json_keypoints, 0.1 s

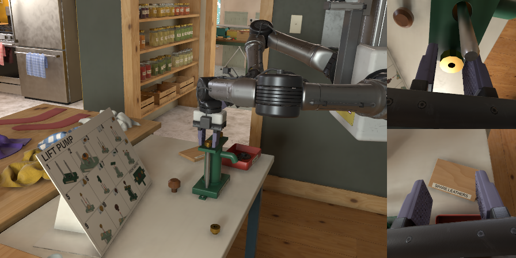R 494 -213 213, 75 -25 -62, -32 -95 0, 57. L 533 109 180, 1 0 -100, -95 32 -1, 35. Base. Camera 534 1226 617, 4 -94 -33, -100 -5 3
{"right": {"points": [404.3, -182.5, 286.9, 506.3, -176.4, 213.0, 481.3, -249.7, 213.1]}, "left": {"points": [532.2, 108.8, 299.7, 507.0, 117.5, 179.5, 558.8, 100.2, 179.8]}, "base": [0.0, 0.0, 0.000]}

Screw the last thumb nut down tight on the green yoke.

{"right": {"points": [404.1, -182.4, 286.7, 506.1, -176.3, 212.8, 481.1, -249.6, 212.9]}, "left": {"points": [532.3, 108.7, 299.5, 522.9, 109.4, 179.5, 542.9, 108.4, 179.6]}, "base": [-0.1, 0.1, 0.000]}
